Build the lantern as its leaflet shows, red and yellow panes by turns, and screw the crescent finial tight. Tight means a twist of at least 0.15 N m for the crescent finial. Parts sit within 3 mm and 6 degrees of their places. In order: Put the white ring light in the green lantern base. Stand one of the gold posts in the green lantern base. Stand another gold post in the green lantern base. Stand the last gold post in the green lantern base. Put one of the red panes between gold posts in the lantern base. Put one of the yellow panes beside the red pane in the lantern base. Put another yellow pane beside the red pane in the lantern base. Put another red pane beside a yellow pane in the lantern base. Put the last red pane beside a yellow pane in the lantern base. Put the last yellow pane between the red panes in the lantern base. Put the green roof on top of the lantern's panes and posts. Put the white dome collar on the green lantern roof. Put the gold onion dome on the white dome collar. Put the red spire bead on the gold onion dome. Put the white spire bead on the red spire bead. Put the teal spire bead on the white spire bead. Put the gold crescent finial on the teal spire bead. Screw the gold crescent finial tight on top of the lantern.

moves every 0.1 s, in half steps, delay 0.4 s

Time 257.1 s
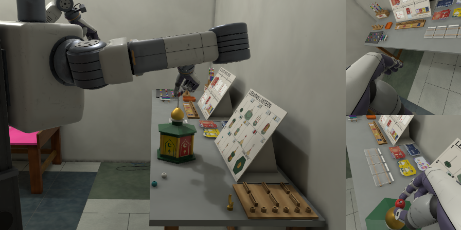C516 R511571569465589529563500578006t515533624i515563625m507545562r490543556l478542551e538516457 L408536621500600500437500422096t515512623i521394624m504394625r487393622l472396602e333543591

R498512499
R499506502
hold
hold
R500504500
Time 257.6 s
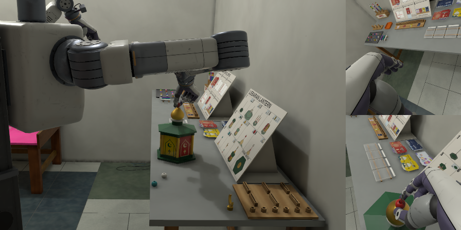C516 R511582569464589529563500578006t515533624i515563625m507545562r490543556l478542551e539521459 L408536621500600500437500422096t515512623i521394624m504394625r487393622l472396602e333543591

hold
Rt501505499i501494499
Rt499500500i500500501
Rt500498500i500502500
Rt500496500i500504500
Rt500495500i500504499
Rt500495500m500500501r500499501l500500501
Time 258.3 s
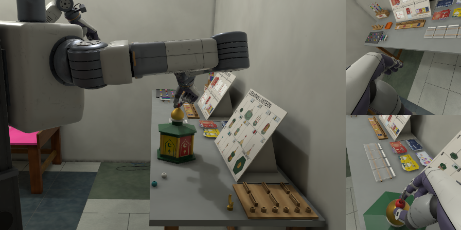C516 R511583569464589529563500578006t515533624i515564625m507545562r490543556l478542551e539521459 L408536621500600500437500422096t515512623i521394624m504394625r487393622l472396602e333543591

Rt500496500m500499505r500498504l501498503
Rt500497500m500499506r500499503l501498505
Rm500500506r500499506l500499503
Rm500501504r500499505l500499502
Rm500500502r500500504l500500502
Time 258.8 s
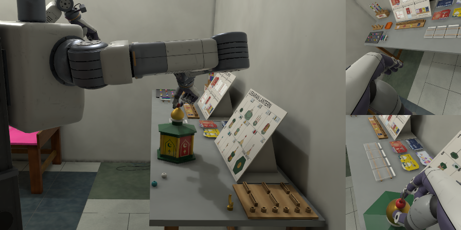C516 R511583569464589529563500578014t515527624i515568625m507545563r490542556l478542551e539522459 L408536621500600500437500422096t515512623i521394624m504394625r487393622l472396602e333543591

Rm500500502r500500502
Rm500500502r500500502l500500502
hold
Rm499500502l500500502
R501498498r500500501
R516492488l501500501
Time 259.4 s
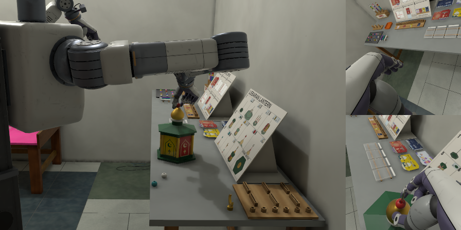C516 R511583569464589529563500578017t515525624i515569625m507545571r490541564l478540557e539522459 L408536621500600500437500422096t515512623i521394624m504394625r487393622l472396602e333543591

R529488475m500499501
R531488467
R522496464t500498500i499501500m500499501
R505514453i500501500m500500501
R487534439498500499500i500502500e504512450
R475550428
